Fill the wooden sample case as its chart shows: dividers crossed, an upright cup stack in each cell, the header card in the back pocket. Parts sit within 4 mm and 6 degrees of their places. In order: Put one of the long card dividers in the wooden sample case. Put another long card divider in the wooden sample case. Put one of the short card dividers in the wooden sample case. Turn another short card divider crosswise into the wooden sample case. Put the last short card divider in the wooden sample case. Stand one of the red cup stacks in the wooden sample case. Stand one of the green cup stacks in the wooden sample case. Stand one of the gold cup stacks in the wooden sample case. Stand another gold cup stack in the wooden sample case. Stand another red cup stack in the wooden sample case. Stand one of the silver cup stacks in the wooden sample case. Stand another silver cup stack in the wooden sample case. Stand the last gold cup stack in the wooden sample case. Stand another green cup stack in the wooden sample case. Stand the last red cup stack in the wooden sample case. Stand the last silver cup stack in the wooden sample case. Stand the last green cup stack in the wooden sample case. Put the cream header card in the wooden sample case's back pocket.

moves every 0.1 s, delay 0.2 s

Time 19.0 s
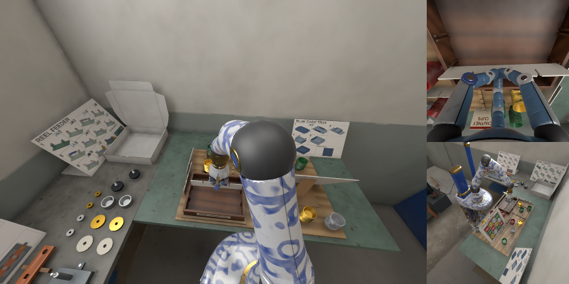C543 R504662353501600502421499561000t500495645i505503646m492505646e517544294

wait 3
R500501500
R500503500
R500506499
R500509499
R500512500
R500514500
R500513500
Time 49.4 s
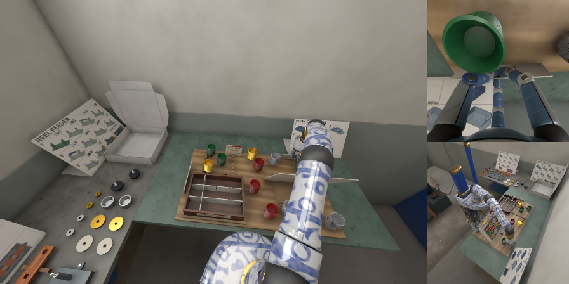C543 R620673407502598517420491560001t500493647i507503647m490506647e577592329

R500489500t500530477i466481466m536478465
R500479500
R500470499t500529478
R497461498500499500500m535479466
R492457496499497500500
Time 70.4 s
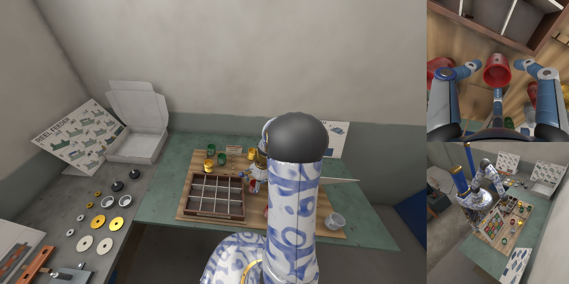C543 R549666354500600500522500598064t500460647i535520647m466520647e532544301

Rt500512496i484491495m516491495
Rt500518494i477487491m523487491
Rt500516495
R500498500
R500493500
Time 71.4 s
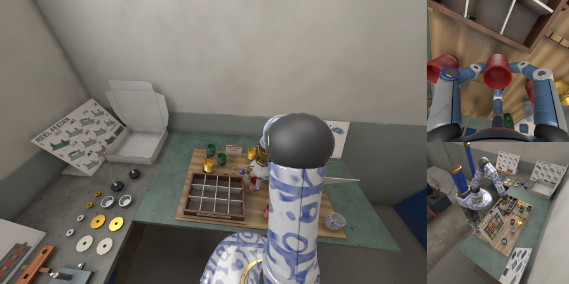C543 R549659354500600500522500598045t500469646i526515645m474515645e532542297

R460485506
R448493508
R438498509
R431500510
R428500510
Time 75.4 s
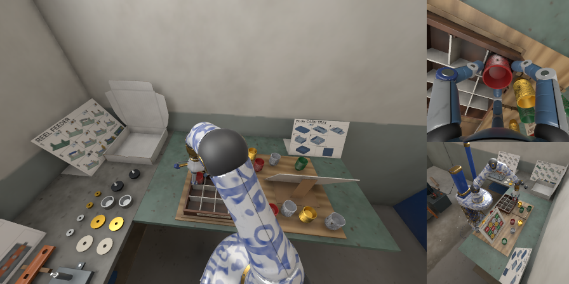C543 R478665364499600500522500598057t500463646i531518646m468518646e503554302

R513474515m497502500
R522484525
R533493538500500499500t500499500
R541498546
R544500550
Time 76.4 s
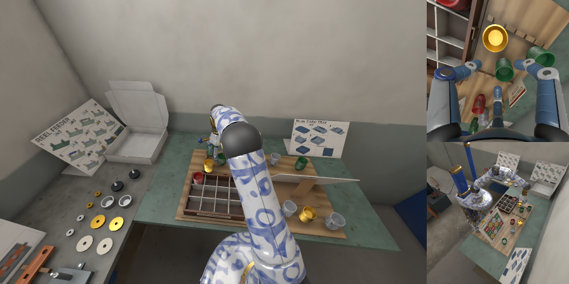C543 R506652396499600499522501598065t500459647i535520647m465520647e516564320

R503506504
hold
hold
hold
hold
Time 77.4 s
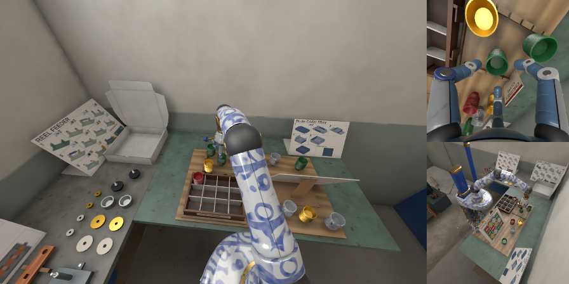C543 R510658400500600500522500598065t500459647i535520647m465520647e517567323

R500521499
R500514500
R500509500t500503500i497498500m503499500
R500504500t500509500i492495500m507496500
R501502500t500503500i498499500m502499500
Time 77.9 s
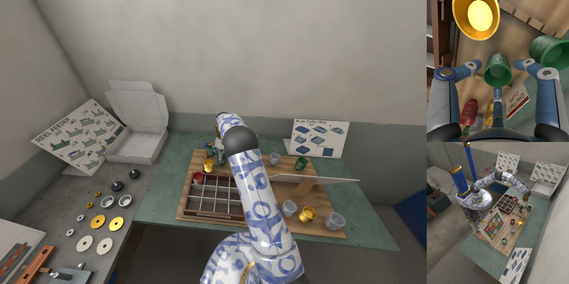C543 R510666399500600500522500598065t500459647i535520647m465520647e516570325

Rt500506498i492495498m508495498
Rt500503500i497499500m502499500
Rt500505500i496498500m504498500
Rt500502500i497498499m503498500
R500499500t500508497i488492495m512493496
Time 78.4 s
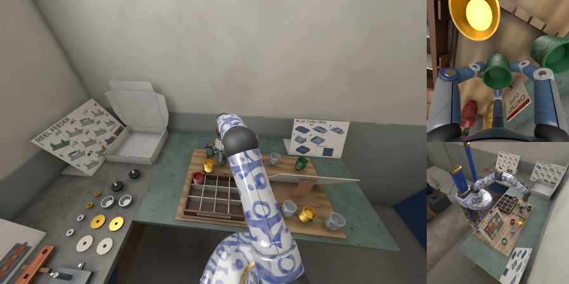C543 R510667399500600500522500598050t500467646i528516647m471517646e516570325

R500494500t500514494i480488491m520488491
R500485500t500516494i479488491m521488491e498495496
R500471499e499490492
R499460498e501486489
R496453493e501481485
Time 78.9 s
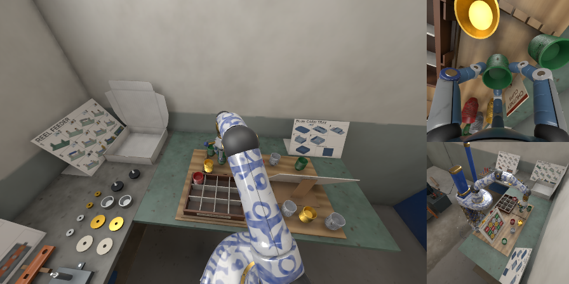C543 R510663399500600500522500598045t500469646i526515646m473515646e516569324

R490453486
R483462474
R477474463
R469487452499500501500
R463496443
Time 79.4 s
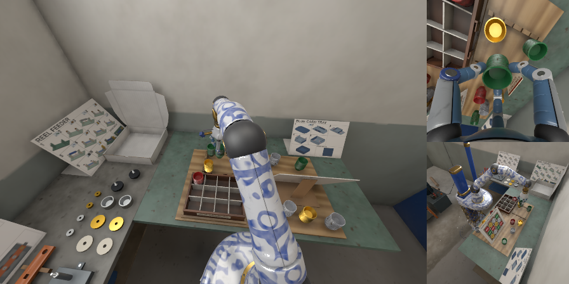C543 R505642391500600501522499598045t500469646i526515646m473515646e515559315

R461500439
R461501439
R465504445
R470509453
R477519464
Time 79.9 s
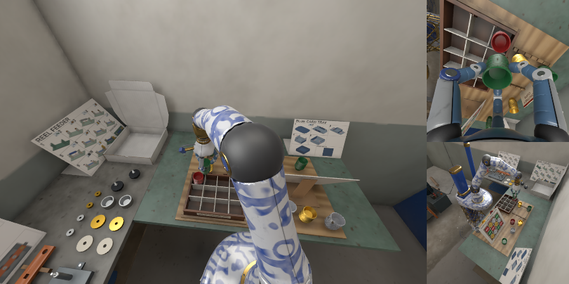C543 R486640362499600501522499598045t500469646i526515646m473515646e513545294

R484528475
R492527487
R497518495500500501500
R500509499
hold
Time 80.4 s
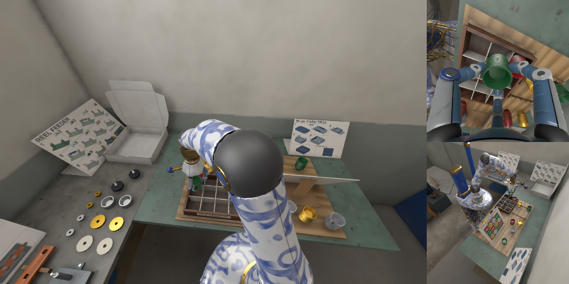C543 R477651348500600500522500598045t500469646i526515646m473515646e511543287

hold
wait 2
R500501500
R499504501
R499509501500500499500
R499514501
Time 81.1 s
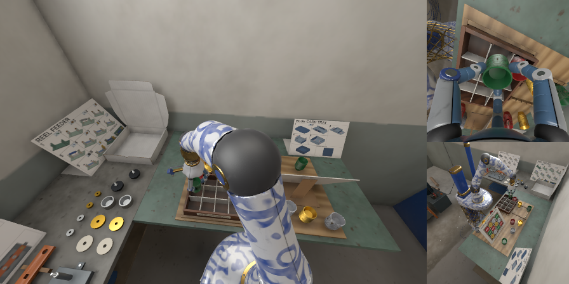C543 R477652348499600500522500598045t500469646i526515646m473515646e510544288

R500519501
R500521501
R500520501
R500516500
R501511500
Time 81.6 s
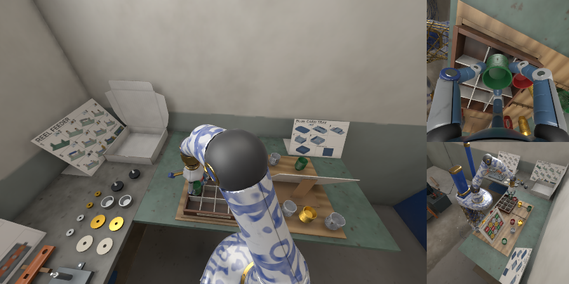C543 R477660348500600500522500598045t500469646i526515646m473515646e507547292

R500505500t500512496i486491494m515492494
R500502500t500504499i495497499m505497499
R500502500t500499500i500501500m499500500
Rt500499500i501501500m499500500
Rt500498500i501501500m499501500
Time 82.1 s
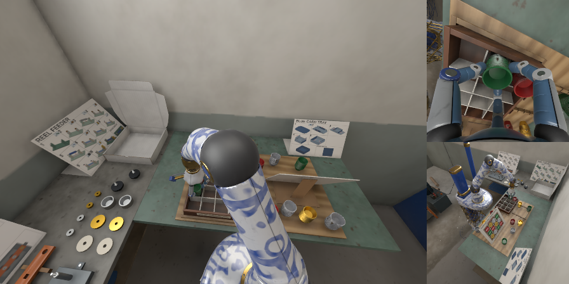C543 R477666348500600500522500598047t500468646i527515646m473515646e505549294

Rt500498500i502501500m498501500
Rt500497500i502501500m498501500
hold
Rt500499500i502501500m498501500
R500498500i502501500m498501500
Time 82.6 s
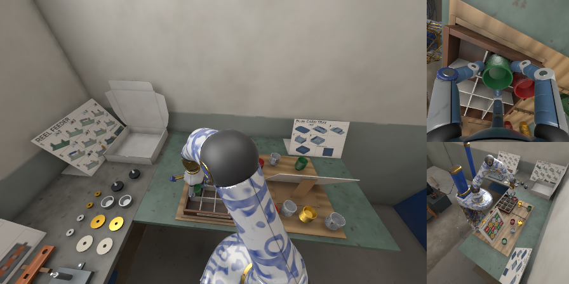C543 R477666348500600500522500598054t500464646i529517646m470517646e505549294

R500493500t500499500i502501500m498501500
R500487500i502501500
R500478500m499501500
R501473501t500497500i503502500m497502500
R504478508i503502500
R507488518e499502504
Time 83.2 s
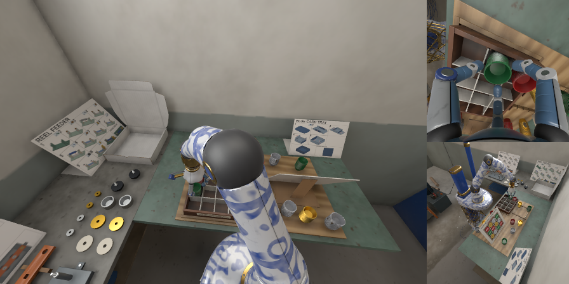C543 R477661348499600500522500598058t500463646i532519646m468518646e507547292

R512496532
R516499543
R521500554
R523500559
R521500554
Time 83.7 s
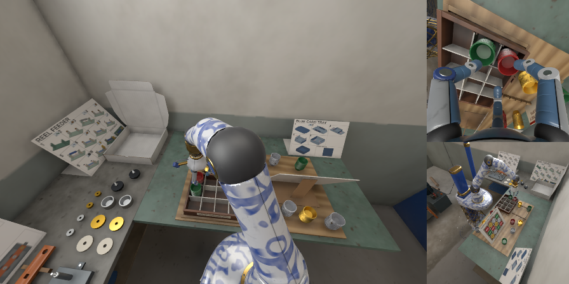C543 R481655361500600500522500598064t500460646i535520646m465520646e507548297

R517500544
R512500530501500500500
R508500519
R503500508
hold
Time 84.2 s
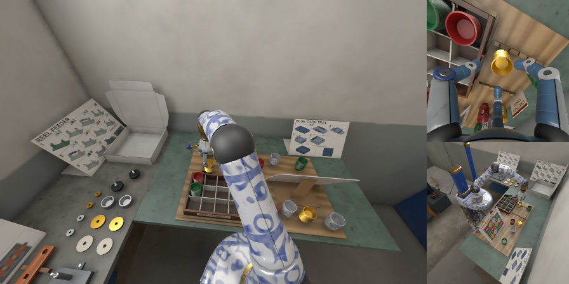C543 R491655385500600499522501598064t500460646i535520646m465520646e509560313

R500500500
hold
hold
R500502499
R499506499
R498513499
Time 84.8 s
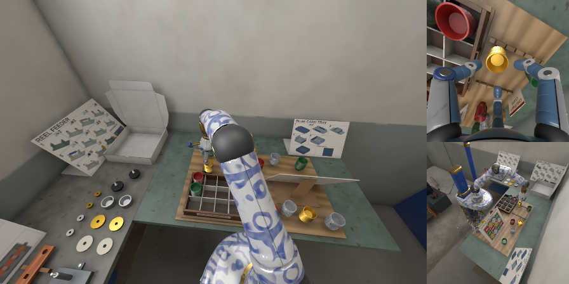C543 R492655388500600500522500598064t500460646i535520646m465520646e509561314

R498519498
R499522499
R500521499
R500515500
R500508500t500502500i498499500m502499500
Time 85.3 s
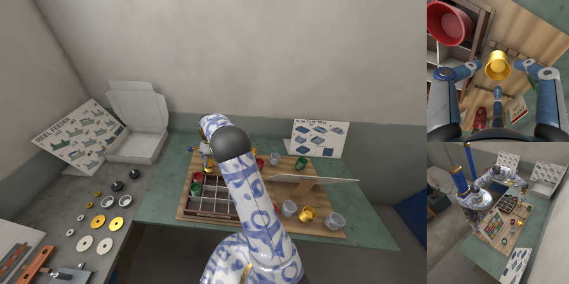C543 R491663387500600500522500598064t500460646i535520646m465520646e508564316

R500504500t500507500i493496500m507496500
Rt500505500i496497500m504498500
R500501500t500504500i494496499m506497499
Rt500501500i499499500m501500500
Rt500504501i497498501m503498501
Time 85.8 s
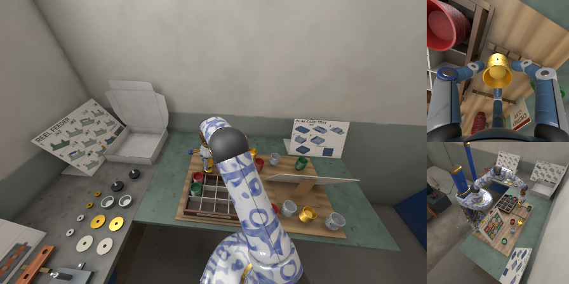C543 R491667387500600500522500598054t500465646i530518646m469517646e507565317

Ri497498501m503498501
R500499500t500501500i496498500m504498500
R500494500t500505498i493496498m507496498
R500486500t500512496i485492494m515491494
R500472499t500519493i478488489m522487489
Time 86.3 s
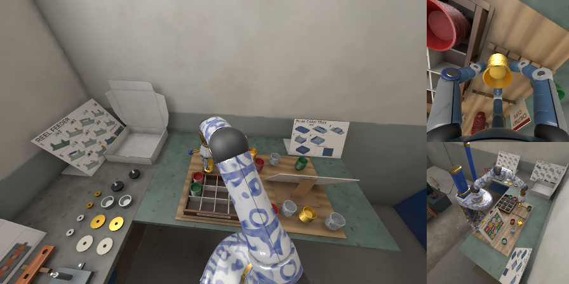C543 R491667387500600500522500598049t500467647i528516647m472516647e507565317

R500460499i479488490
R499452494m521488490
R496449486t500517494
R492457474
R489469462
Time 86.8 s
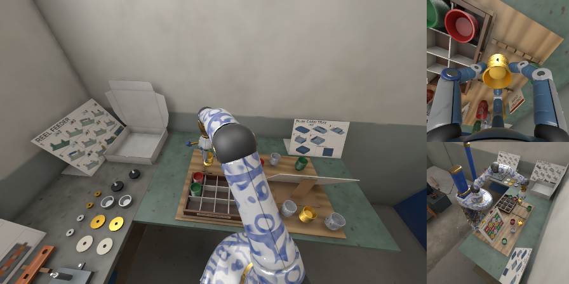C543 R491649385500600501522499598045t500469646i526515646m473515646e510559312

R485483448
R483493438
R481498432499500500500
R481501432
R482508439
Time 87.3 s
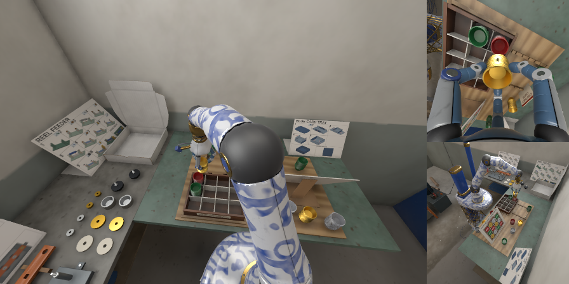C543 R484637361500600501522499598045t500469646i526515646m473515646e513545293

R485516448
R489526462499500501500
R493532475
R497528487
R498519495
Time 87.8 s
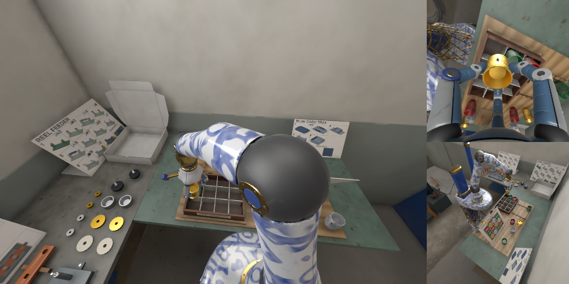C543 R476645335499600501522499598045t500469646i526515646m473515646e517538279

R500509499
hold
R500500500
hold
hold
R500502500
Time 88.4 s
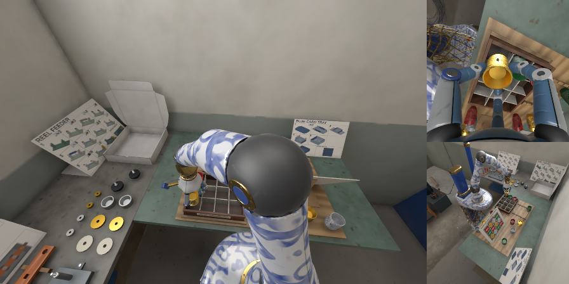C543 R475652332499600500522500598045t500469646i526515646m473515646e515539280

R500504500e494502500
R500509501
R500513501
R500518501
R500521500
R500520500
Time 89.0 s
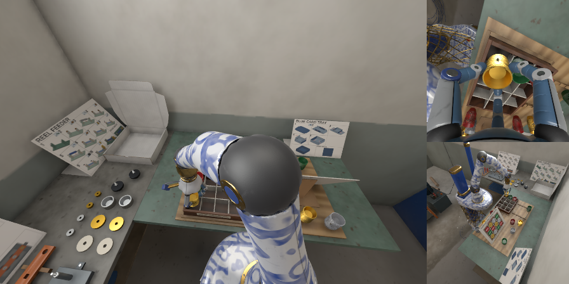C543 R475656333499600500522500598045t500469646i526515646m473515646e512540281

R500516500
R500510500
R500505500t500513496i485490494m515490494
R500502500t500504499i495497499m505497499
R500501500t500499500i500501500m500501500
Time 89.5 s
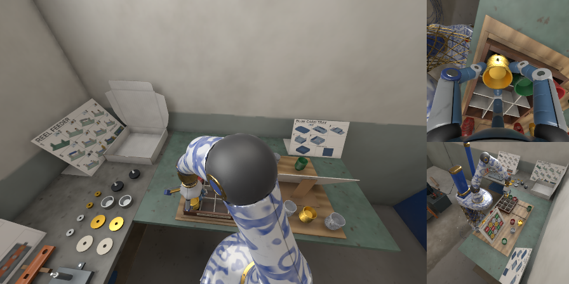C543 R475665333499600500522500598045t500469646i526515646m473515646e508543285

R500501500500500499500t500499500i501501500m499501500
Rt500499500i501501500m499501500
Rt500498500i501501500m498501500
Rt500496500i503502500m497501500
hold
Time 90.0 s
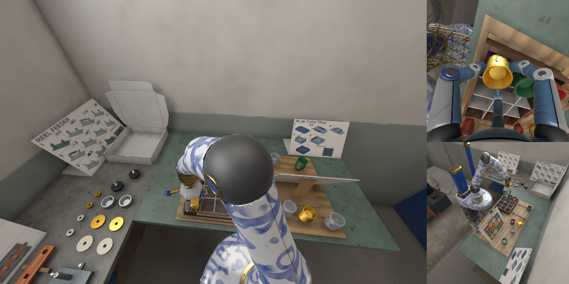C543 R475666333500600500521500598050t500467647i528516646m471517646e507544286

Ri503501500
R500499500i502501500m499501500
R501494500m499501500
R501487500t500499500
R502476501
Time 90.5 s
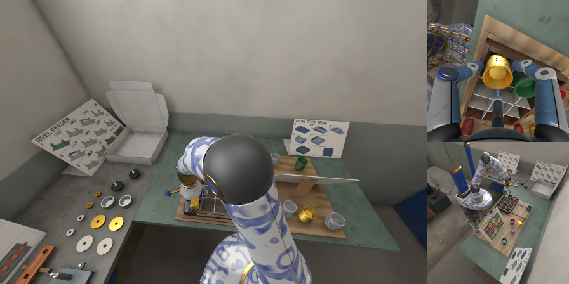C543 R475665333499600500522500598057t500463647i532518647m468518647e507544285

R504470504t500497500i502501500m498501500
R511473511t500497500i503502500m497502500
R520482519500501500500
R530491529m498501500
R538497537500502500500
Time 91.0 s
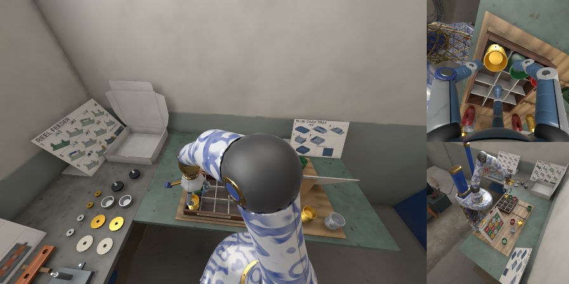C543 R480653337499600501522500598064t500460647i534520647m466520647e514540282

R545500543
R548500546500502500500
R550500547500502499500
R550500548500502499500
R550500548
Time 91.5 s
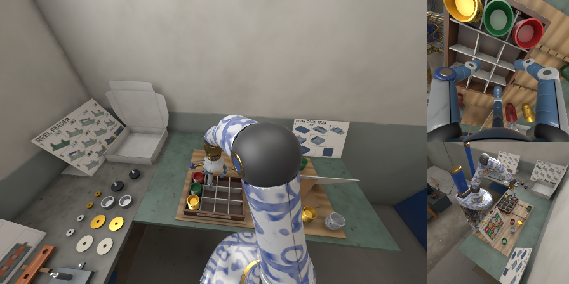C543 R500652357499600500525500597065t500460647i535520647m465520647e517542290

R550500548501502500500
R551499548
R550499548501502499500
R550500548501502499500
R549500548501502499500
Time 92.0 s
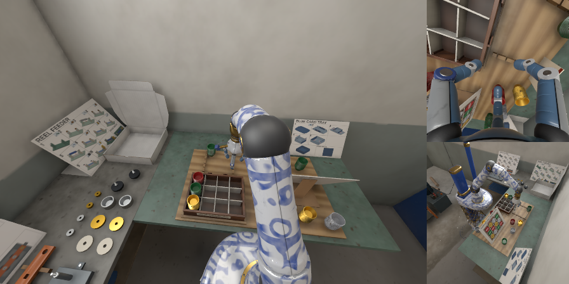C543 R526652382499600499528501596065t500460647i535520647m465520647e523551308

R547500545
R542500540501502500500
R534501533
R525502525
R514505515
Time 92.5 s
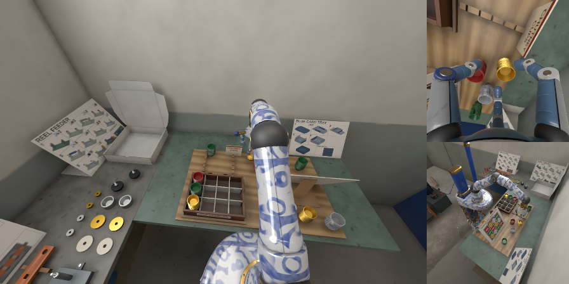C543 R551652405500600499531501595065t500460647i535520647m465520647e534567326

R507508508
R503506504
hold
hold
hold
